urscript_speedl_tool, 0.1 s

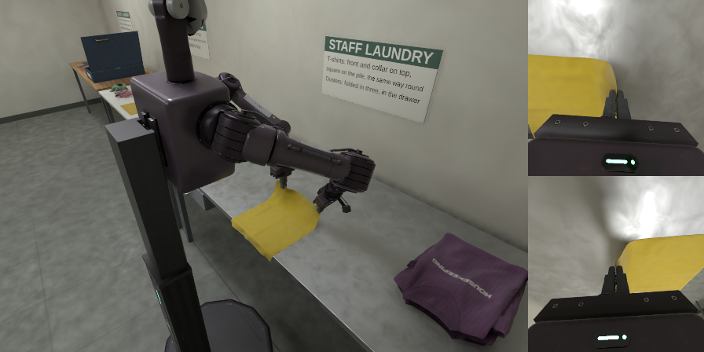R 206 801 986, -21 91 37, -80 6 -60, 2. L 63 800 1170, 5 100 3, 80 -6 59, 2. Base. Camera 1693, -2 54 84, 100 4 0

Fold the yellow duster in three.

speedl(in_tool([-0.012, 0.079, -0.016, 0.26, -0.02, -0.07]), a=5) # right
rq_move(248) # right
speedl(in_tool([-0.001, -0.074, -0.018, -0.27, 0.02, 0.00]), a=5) # left
rq_move(246) # left
set_base([0.000, 0.000, 0.00])
